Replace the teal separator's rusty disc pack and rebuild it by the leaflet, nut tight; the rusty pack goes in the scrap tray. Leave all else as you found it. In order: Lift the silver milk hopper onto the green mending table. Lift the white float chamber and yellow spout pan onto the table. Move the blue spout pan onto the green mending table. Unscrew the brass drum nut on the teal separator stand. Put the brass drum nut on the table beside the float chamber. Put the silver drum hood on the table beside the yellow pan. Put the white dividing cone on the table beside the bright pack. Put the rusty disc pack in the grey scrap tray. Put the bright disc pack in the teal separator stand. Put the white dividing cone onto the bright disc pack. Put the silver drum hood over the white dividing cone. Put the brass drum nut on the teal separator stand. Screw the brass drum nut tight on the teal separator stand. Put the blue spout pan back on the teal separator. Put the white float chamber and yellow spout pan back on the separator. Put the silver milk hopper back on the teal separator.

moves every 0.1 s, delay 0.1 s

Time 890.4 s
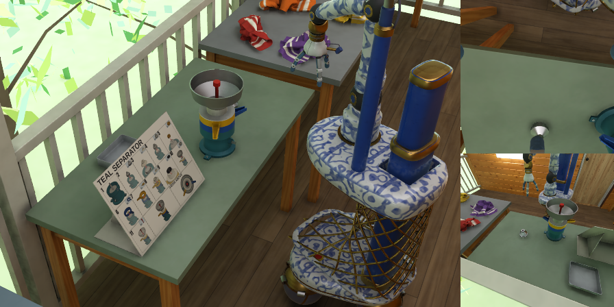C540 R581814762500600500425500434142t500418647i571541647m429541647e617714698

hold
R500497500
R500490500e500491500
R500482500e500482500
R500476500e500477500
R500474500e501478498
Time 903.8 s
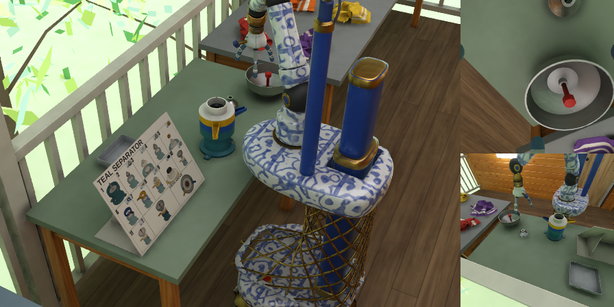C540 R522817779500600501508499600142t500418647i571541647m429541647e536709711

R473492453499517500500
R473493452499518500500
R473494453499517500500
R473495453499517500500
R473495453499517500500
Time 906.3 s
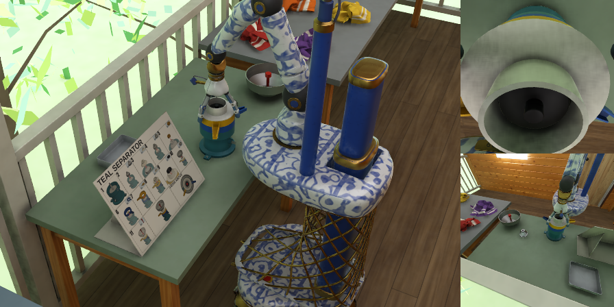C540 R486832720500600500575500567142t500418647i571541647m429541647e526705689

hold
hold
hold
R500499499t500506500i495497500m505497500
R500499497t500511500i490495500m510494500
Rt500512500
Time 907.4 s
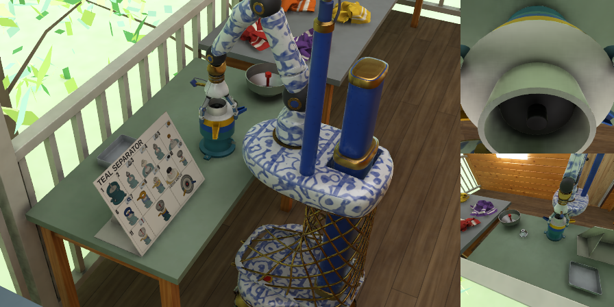C540 R486833719500600500574500567129t500427647i562536648m437536647e526705688

R500490500i469483502
R500480500m531482502
R500472500499499500500
R498470503499498500500m531481502
R490473512500496500500
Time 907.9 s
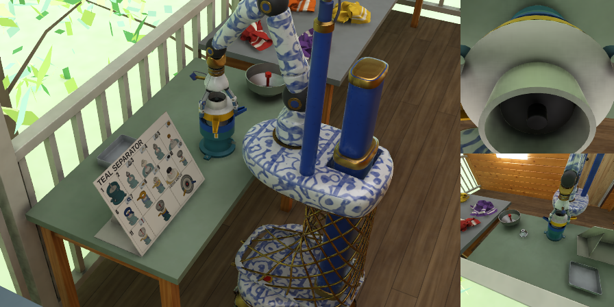C540 R486822719500600500573500568128t500427648i562535648m438536648e534702685

R481479521500494500500
R471490531500493499500
R465500537500492499500
R464509539501491500500
R465514539501490501500
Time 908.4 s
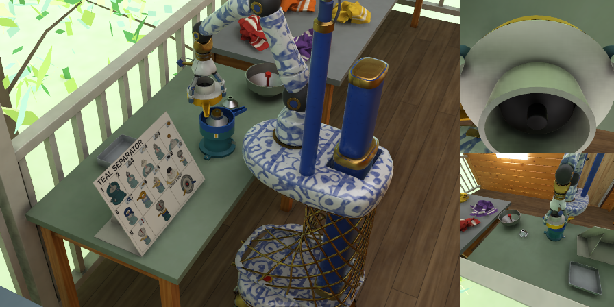C540 R471819736501600500564499577128t500427648i562535648m438536648e522708693

R465519538501491501500e468527531
R465522537501491501500
R468526535500491501500
R469529533500490501500
R470533532501491501500
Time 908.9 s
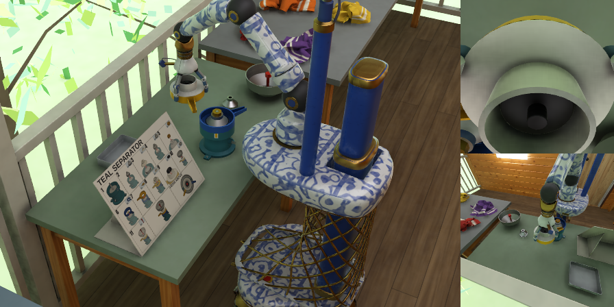C540 R454831755501600499550500587128t500427648i562535648m438536648e505725709

R472537530501491501500
R476541525501491501500
R480544521501491501500i470482502m531480502
R485546515501491501500
R491545509501492501500
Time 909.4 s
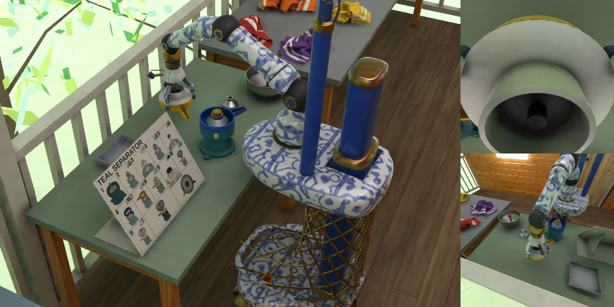C540 R442854768501600499535500594128t500427648i562535648m438536648e494749721

R496537504501495501500
R499526501
R500517500
R500512499
hold
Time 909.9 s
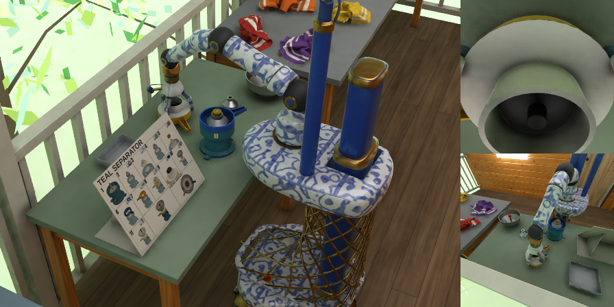C540 R441867769500600500531500595128t500427648i562535648m438536648e492758723

R500501500
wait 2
Rt500517503i477487503m523484503
Rt500506501i492496502m508495502
Rt500499500i501500500m499500500
R500499500t500499500i501501500m499501500
Rt500499500i501501500m499501500
R500496500t500498500i502501500m499501500
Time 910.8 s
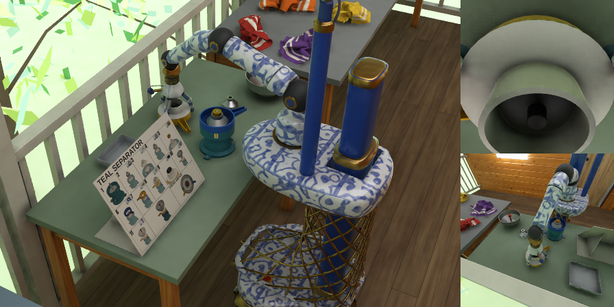C540 R441868769500600500531500595133t500424647i564536648m435537647e492758723

R500487500t500494500i505503500m496502500
R501476499500501500500t500494500i505503500m495503500
R503464497500505500500i504503500
R506455493500509500500
R514454485500514500500i501501500m499500500
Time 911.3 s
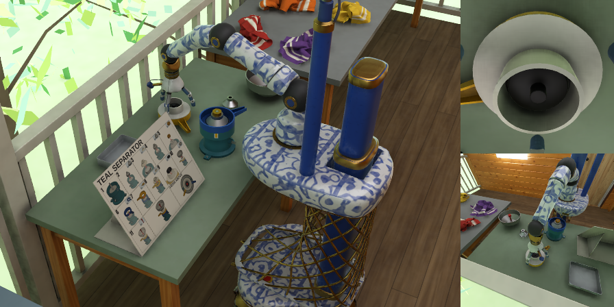C540 R442856768500600501536500593142t500418647i570540647m430541647e494747720

R522456477499517500500i501500499
R528461471499518500500i500500499
R531466467499518499500
R532470465499518499500
R534473463499517499500
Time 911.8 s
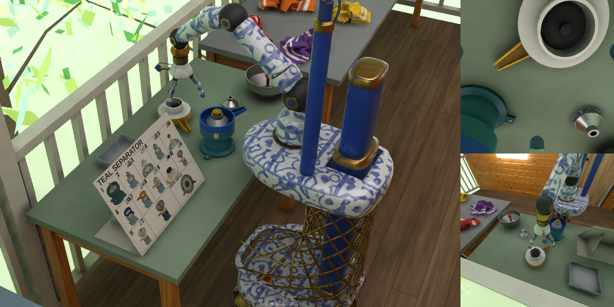C540 R454835754500600500562500579142t500418647i570540647m429541647e505723706

R535476462499517499500
R535479461499518499500
R536482461499518499500
R536484461499518499500
R536488461499517499500
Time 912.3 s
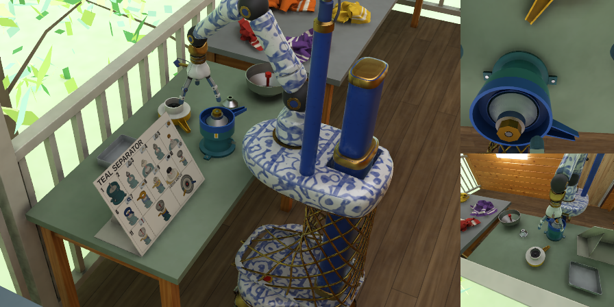C540 R473823734500600501583500555142t500418647i571541646m429541647e523706690

R533493463499516499500
R525500473499512499500
R516504483499508499500
R508504492
hold
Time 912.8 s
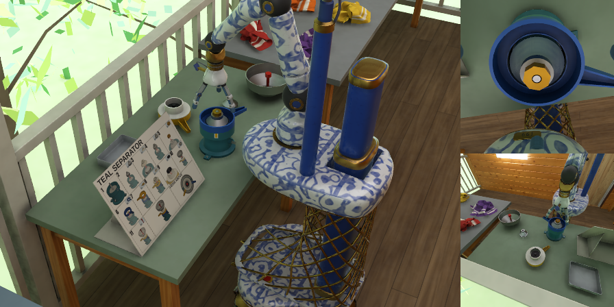C540 R486821719500600500594500535142t500418647i571541646m429541647e534702683

R500500500500500500500
hold
R500500500
R500502500
R500510500
R501518500
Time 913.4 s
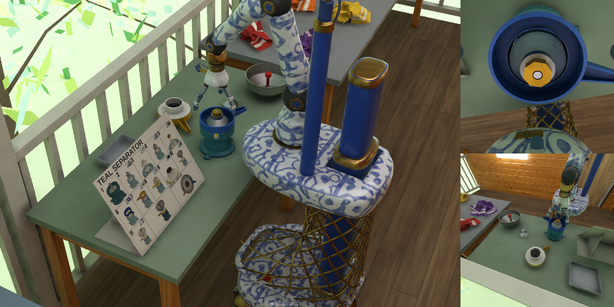C540 R486822719500600500594500535142t500418647i571541646m429541647e532702684

R501526501
R500530501
R500527501
R500521500501500500500
R501515500
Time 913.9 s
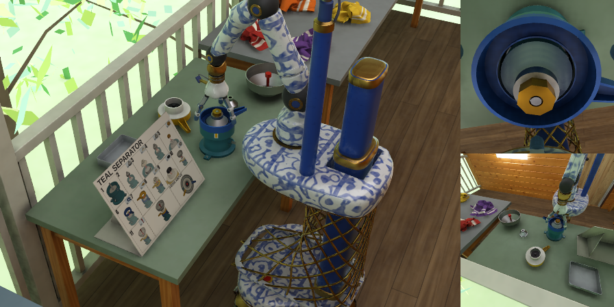C540 R487836719500600500594500535142t500418647i571541646m429541647e522707688

R500511500
R500506500
R500502500
hold
hold
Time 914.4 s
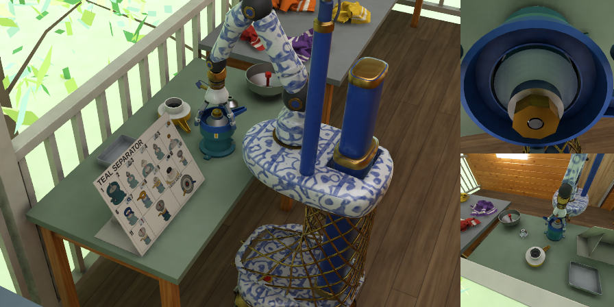C540 R487840719500600500594500535142t500418647i571541646m429541647e519708689

Rt500506499i495497500m505498499
Rt500512499i490494500m510495499
Ri490494500m509495499
Rt500510500i491495500m509495500
Rt500505503i491495503m509494503
Rt500514504i478487504m522487504
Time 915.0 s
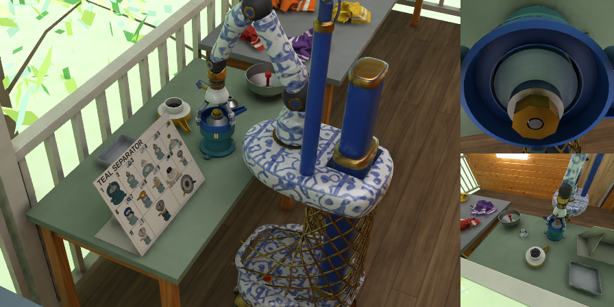C540 R487840719500600500594500535130t500427646i563536646m437537646e519708689

Rt500523504i467481503m533481503
Ri468482502
R500494500t500524503m531482502
R500484500
R500476500
R500471500i469481502
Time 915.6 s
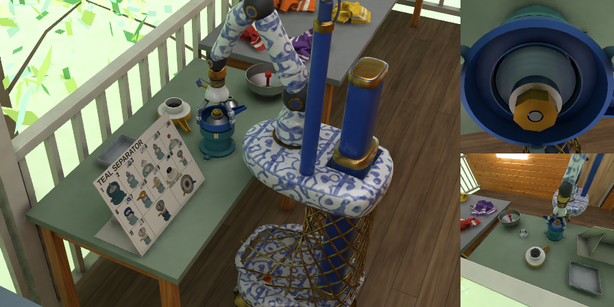C540 R487835719500600500594500535128t500427647i562536647m438536647e524705687

R500468500
R502467500499500500500
R507470506
R515477515
R525488524
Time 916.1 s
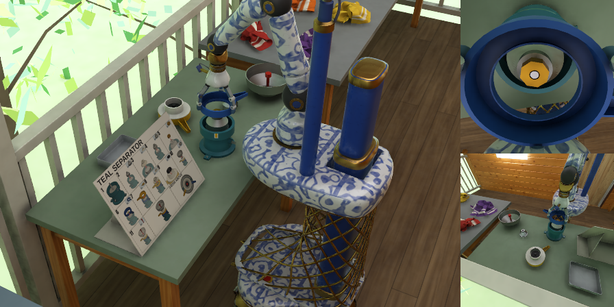C540 R489819721500600500594500535128t500427647i562536648m438536647e537701683

R533500532
R537510536
R537518536
R536524534
R535529533e485510529
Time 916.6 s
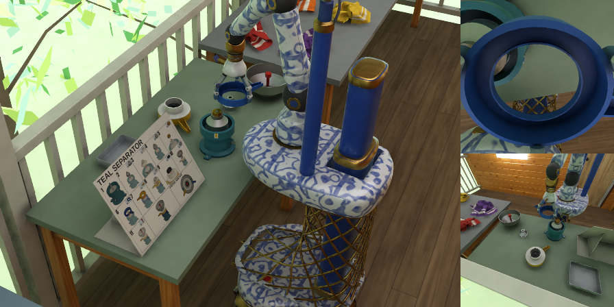C540 R507823738500600499594500535128t500427647i562536648m438536647e536702691

R532533531e485513535
R529537529e486517539
R526541526e488521543
R523545523502500499500e491524546
R518547517e494527545
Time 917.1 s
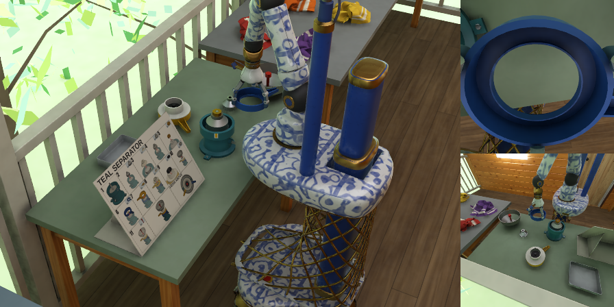C540 R523843753500600499594500535128t500427647i562536648m438536647e529712713

R511547511
R506542506
R502532502t500523503i470480501m531481502
R500522500
R500515500
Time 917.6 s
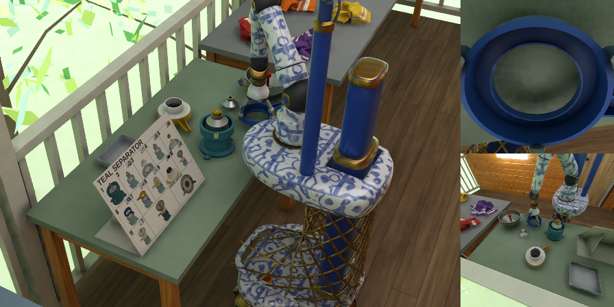C540 R527865757500600500594500535128t500427647i562535648m438536647e528725730

R500509500
hold
hold
Rt500518503i477486503m523486503
R499502499t500506501i492495502m508495502
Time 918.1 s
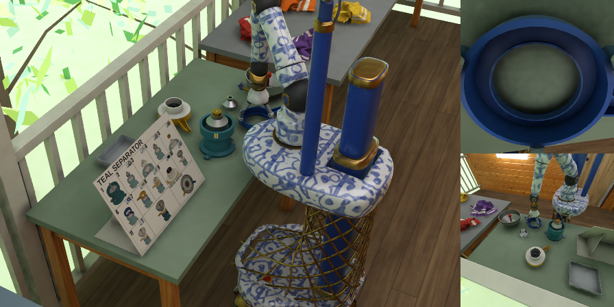C540 R527868758500600500594500535129t500426647i563536647m438536647e529727732

Rt500499500i501500500m499500500
Rt500498500i501500500m499500500
R500501500t500498500i501501500m499501500
R500498500t500498500i501501500m498501500
R500490500t500495500i505503500m495503500
R500482499t500495500i505503500m494503500
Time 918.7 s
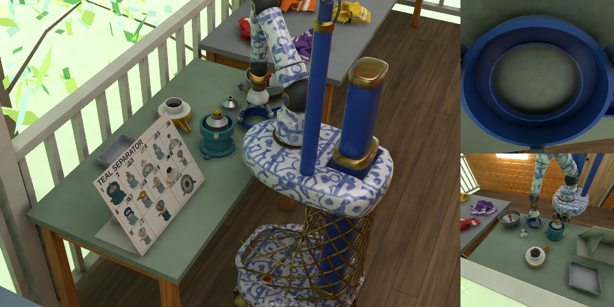C540 R527866758500600500594500535138t500422647i566538647m434538647e528726731

R500480499i504503500
R499482499i502502500m498501500
R500490500
R500496500
hold
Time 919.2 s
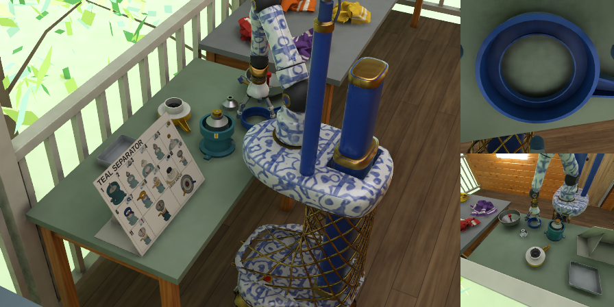C540 R527859757500600500594500535142t500418647i571541647m429541647e528721725

hold
R500492500500504500500t500503500i498499500m502499500
R499483499500508500500t500509500i493496500m507496500
R498473498500512500500t500512500i490494500m510494500
R497467497500515500500t500510499i491495499m509495499
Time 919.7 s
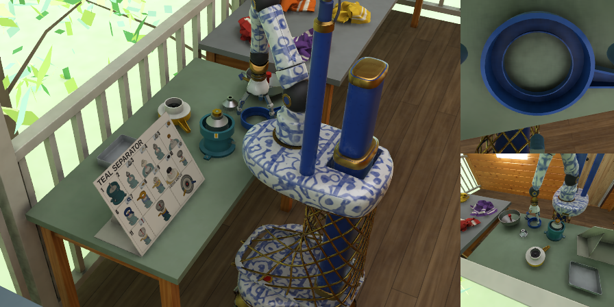C540 R527853757500600500597500525132t500426647i564537647m436537647e528717719

R494463495499517501500t500508499i491495499m509495499
R492462492499518500500t500506500i491495500m509495500
R490462490499518500500t500505500i490494500m510494500
R487464487499518500500t500506500i490494500m511494500
R485467485500519500500t500507500i490494500m510494500
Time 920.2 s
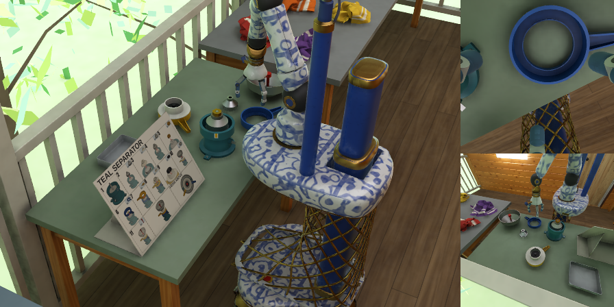C540 R522832753500600500600500492103t500437647i550529647m450529647e530707700

R482470483500518500500t500508500i490494500m510494500
R479473480499518500500t500508500i490494500m510494500
R477476478499518499500t500508500i490494500m510494500
R475480476499519499500t500508500i490494500m510494500
R474484475499519500500t500508500i496498500m504498500
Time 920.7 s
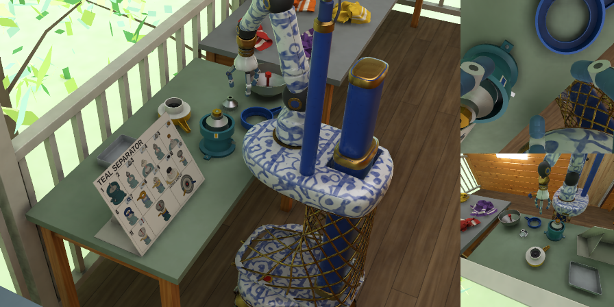C540 R511818742501600501591500459072t500449647i536521647m465520647e537701686

R473489474499518500500t500511500i495497500m505498500
R473493473499518500500t500512500m503498500
R476497478499515500500t500501500i496498499m503498499
R481500483499512500500t500507498i487492496m513492496
R484502484499510500500t500504500i499500500m501500500e488502490
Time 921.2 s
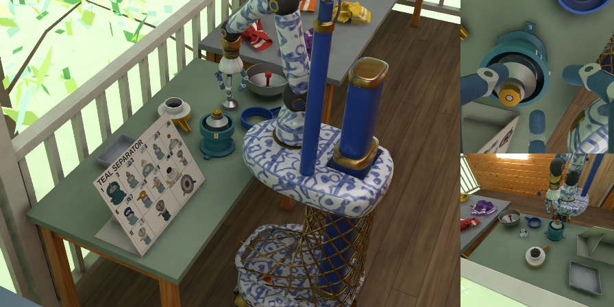C540 R498815730501600500576500435055t500460646i529516646m471516646e539700682

R483505482499511500500t500508499i494497499m506497499e476505477
R478509478500514500500t500502501i505503502m494503502e463511465
R476513478500516501500i504502501m496502501e458516461
R481518483500515501500e462517469
R488521491500511501500e468517481
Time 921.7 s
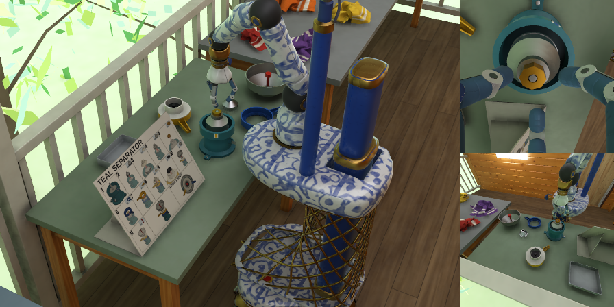C540 R487821720501600500557500418052t500465647i529517647m471517646e521706666

R495521497e474515490
R499519499e479512494
R500515500500500500500e484510497
R500510500e490507498
R500505500
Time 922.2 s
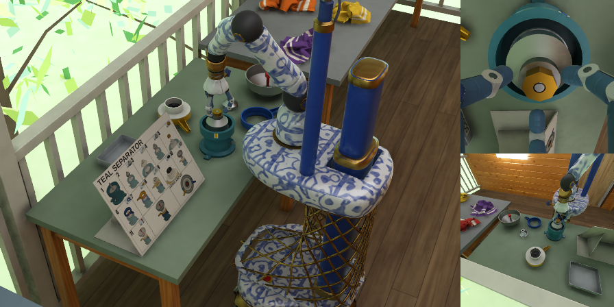C540 R486830719501600500553500415053t500465647i530517647m470517646e510713663

hold
hold
R502500501t500502500i499499500m501499500
R503500502t500505500i496498500m504498500e498501497
Rt500505500e497502496
R501499500t500505500i496498500m504498500
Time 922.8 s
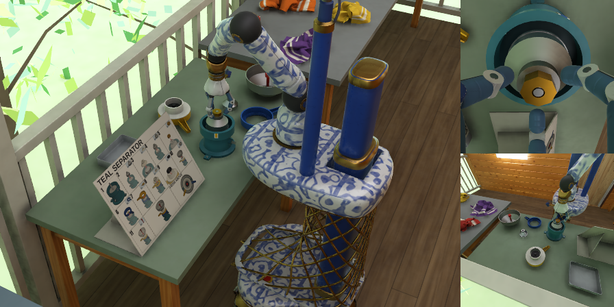C540 R487831720500600500553500415048t500468647i528516647m472516646e509714662

Rt500505500i496498500m504498500
Rt500505500i496497500m504498500
Rt500505500i496497500m504498500
R500500500500499500500t500505500i496497500m504498500
R500500500500491501500t500505500i496498500m504498500e500500499
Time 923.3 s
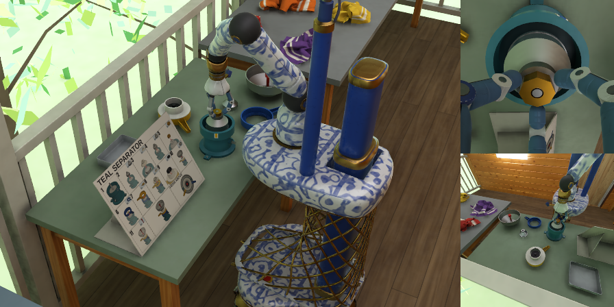C540 R487831720501600500553500415035t500476647i523513647m477513646e509713662

R500500500500480501500t500501500i496498500m500499500
R500500500501469500500t500501499i499499499m502499499
R501500501501462500500t500515493i483489491m518490491
R500500500500459500500t500525487i472482481m529483482e513490517
R501500500500457500500t500533480i464479471m538479471
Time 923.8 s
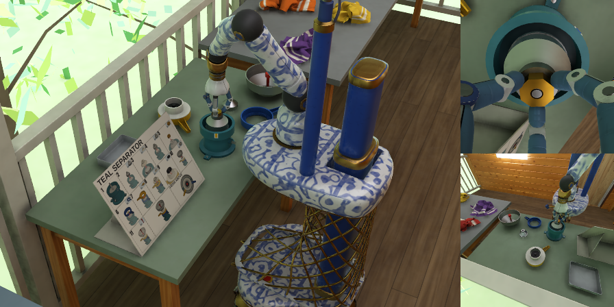C540 R487831720500600500587500451028t500478646i519510646m479511646e513710667

R501499500501452500500t500529484i468482477m534481476
R501499499501448500500t500531481i466481473m537479471
R502499499500446500500t500534477i462480468m540477466
R502499500500445500500t500536476i461479466m541476464
R502499500500445500500
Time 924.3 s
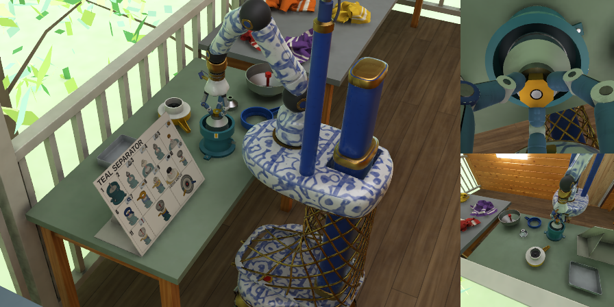C540 R487831720500600500592500540026t500479646i518509645m481511645e519707675

R503499500500446500500
R503499500500446500500i460480466m540476465
R503499501500445500500
R503499501500445500500
R503499501500445500500
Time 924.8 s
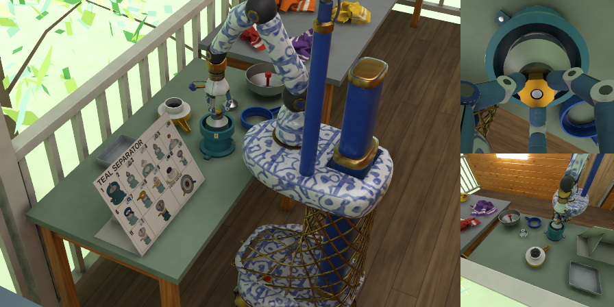C540 R486831719500600500515500599026t500479646i519508645m481512645e523705681

R503499502500445500500
R503499502500445500500i459482466m538475465
R503500502500445500500
R503500503500446500500
R503499503500446500500
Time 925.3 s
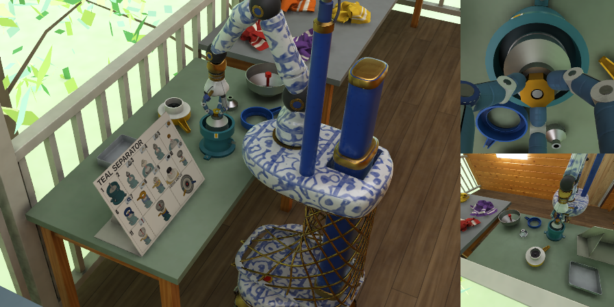C540 R487831719500600500424500565026t500480645i519508645m481512645e527704685

R503499503500445500500
R503500503500445500500m538473465
R502500503500445500500
R502500503500446500500
R502500503500446500500
